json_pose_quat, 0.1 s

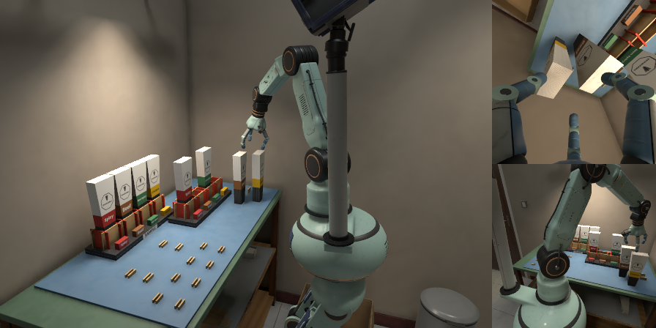R 378 -385 319, 23 -16 -96, 97 5 22, 93, tips 0 -55 147, 47 27 147, -47 27 147. Base. Camera -100 1114 693, 31 -91 -29, -95 -32 1
{"arm": {"position": [0.378, -0.385, 0.319], "rotation": [0.139, 0.688, 0.712, 0.021], "gripper": 0.093, "thumb": [0.000, -0.055, 0.147], "index": [0.047, 0.027, 0.147], "middle": [-0.047, 0.027, 0.147]}, "base": [0.000, 0.000, 0.000]}

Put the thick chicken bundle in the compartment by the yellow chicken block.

{"arm": {"position": [0.362, -0.409, 0.299], "rotation": [0.156, 0.686, 0.710, 0.014], "gripper": 0.094, "index": [0.048, 0.027, 0.147], "middle": [-0.047, 0.028, 0.147]}}
